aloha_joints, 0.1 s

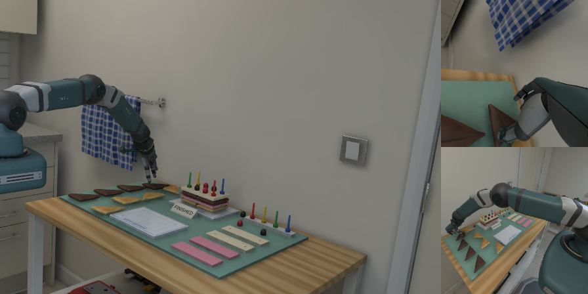R joints -18 75 50 16 -21, 787 245 54, 13 -18 -98, 82 57 0, 46, tips 15 5 124, 15 89 126, 6 44 74. Torso joints 721. Base. Camera -445 -1171 572, 75 64 -19, 66 -74 10
[-0.323, 1.315, 0.871, 0.276, -0.361, 0.48, 0.015, 0.005, 0.124, 0.015, 0.089, 0.126, 0.006, 0.044, 0.074, 0.721, 0.000, 0.000, 0.000]

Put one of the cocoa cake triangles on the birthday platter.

[-0.317, 1.300, 0.893, 0.268, -0.365, 0.48, 0.015, 0.005, 0.125, 0.015, 0.089, 0.126, 0.006, 0.044, 0.074, 0.721, 0.000, 0.000, 0.000]
